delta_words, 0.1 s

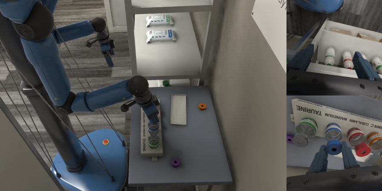R 7 836 653, 23 97 10, -41 0 91, 35. L -220 869 1108, 15 99 1, -4 0 100, 94. Base. Camera 962, -3 73 68, 100 4 0

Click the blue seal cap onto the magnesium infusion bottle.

R down 5 close 10 L right 0 B500500500
